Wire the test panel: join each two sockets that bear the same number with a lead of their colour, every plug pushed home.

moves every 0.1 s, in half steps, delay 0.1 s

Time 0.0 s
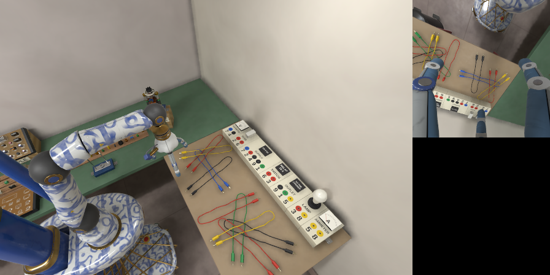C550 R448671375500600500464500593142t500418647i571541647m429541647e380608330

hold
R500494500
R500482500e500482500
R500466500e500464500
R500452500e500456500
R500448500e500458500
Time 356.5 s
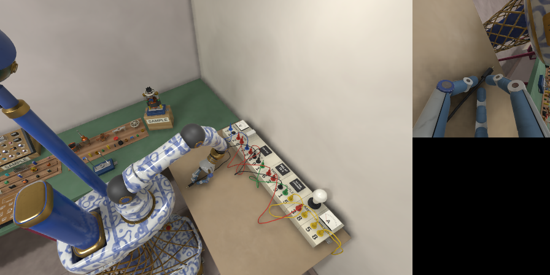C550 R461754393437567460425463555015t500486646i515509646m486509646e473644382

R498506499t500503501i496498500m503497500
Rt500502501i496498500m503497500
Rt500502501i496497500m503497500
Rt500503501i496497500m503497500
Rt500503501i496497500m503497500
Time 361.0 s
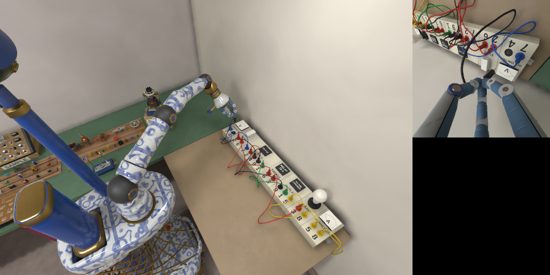C550 R520706468557578473499534594000t500494648i504505648m493506648e441648415

R513580505
R496564503t500509496i491493494m510492494
R481540501t500508496i492493495m509493494
R480522498t500509496i491493494m510492494
R487506499t500509495m511492493
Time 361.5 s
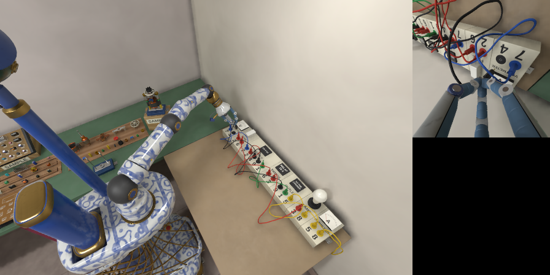C550 R521722469558577473499534594000t500494648i504504648m493506648e443663418

Rt500507496i493494495m508493495
Rt500506497i495495496m507494496
hold
hold
R500502500498500508500
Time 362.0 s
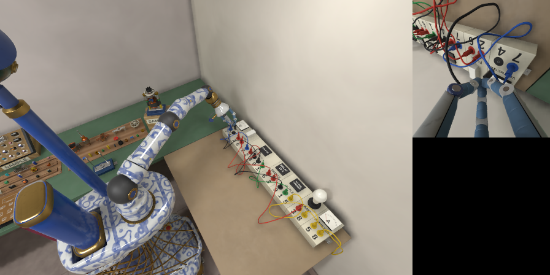C550 R519723469557577473498534594000t500494648i505505648m493506648e442660418

R498504499495500513500
R499504497
R497502496498500503500t500507497i493494496m508494495
Ri493495496m507494496
hold
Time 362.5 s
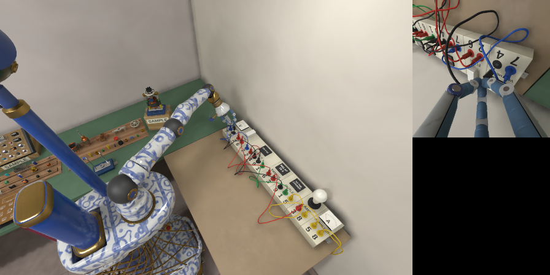C550 R519723469552580471496536593000t500494648i505505648m493506648e445670417

hold
hold
hold
R501500498
Re504526497
hold
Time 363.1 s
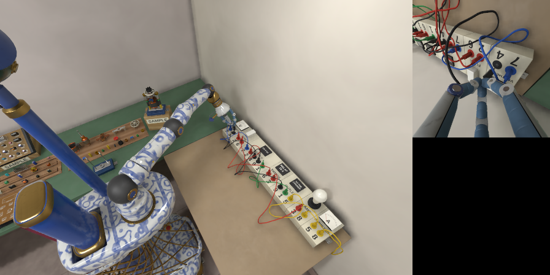C550 R519724469552580471496536593000t500494648i505505648m493506649e445670417

hold
R498500499
hold
hold
R496504500499500502500
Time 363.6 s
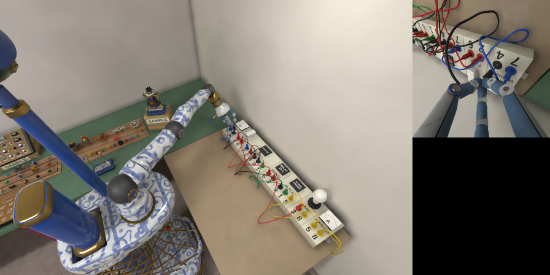C550 R519724469552580471496536593000t500494648i505505648m493506649e445674417

R490508497498500503500
R492506498498500503500
R497504498e494462503
hold
hold
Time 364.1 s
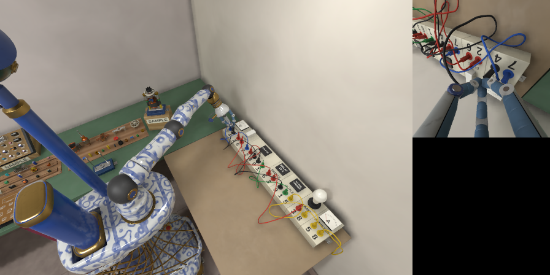C550 R518725468551581470495537593000t500494648i505505648m493506649e444670417

hold
hold
hold
R500498500498490499500
R500496500497478501500
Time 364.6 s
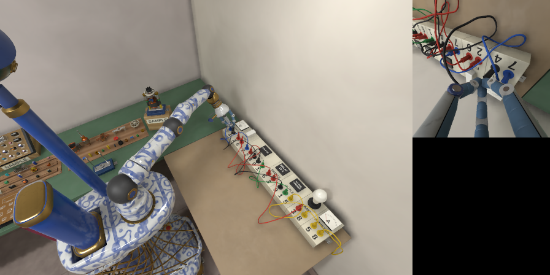C550 R518725468551581470494537593000t500494648i505505648m493506649e444669417

R498494499496470503500
R498498499495468502500i493494495m508493495
R498500499496472500500i493494496m507494495
R498500499497476501500
R501500498497484501500
